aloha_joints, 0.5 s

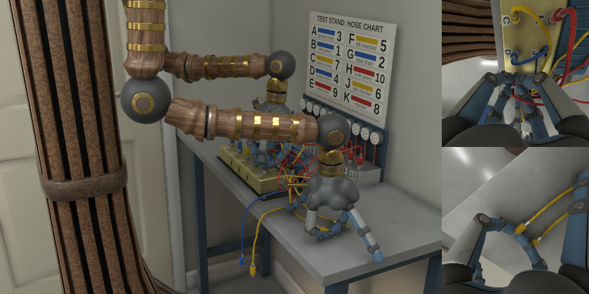R joints -1 -13 22 96 7 -80 -33, 414 -406 842, 7 1 -100, 98 20 7, 8, tips 0 -14 163, 143 0 160, 0 14 164, -146 0 157. L joints -30 6 -18 90 8 -101 -86, 387 -124 935, -14 0 -99, 71 70 -10, 8, tips 0 12 178, 14 -1 179, 0 -15 179, -13 0 179. Torso joints 678. Camera -202 -1204 1485, 35 86 -38, 92 -39 -3
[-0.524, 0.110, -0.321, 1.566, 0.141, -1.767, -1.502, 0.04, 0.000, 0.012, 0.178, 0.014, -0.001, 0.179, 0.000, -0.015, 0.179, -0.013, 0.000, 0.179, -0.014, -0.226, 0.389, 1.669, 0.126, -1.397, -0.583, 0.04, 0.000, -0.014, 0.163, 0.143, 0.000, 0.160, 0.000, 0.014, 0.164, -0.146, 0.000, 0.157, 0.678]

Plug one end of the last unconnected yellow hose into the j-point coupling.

[-0.524, 0.110, -0.322, 1.548, 0.140, -1.748, -1.504, 0.00, 0.000, -0.016, 0.157, -0.029, 0.000, 0.144, 0.000, 0.027, 0.145, 0.028, 0.000, 0.145, -0.014, -0.225, 0.389, 1.667, 0.125, -1.395, -0.583, 0.00, 0.000, -0.004, 0.156, 0.133, 0.000, 0.168, 0.000, -0.001, 0.153, -0.132, 0.000, 0.169, 0.677]
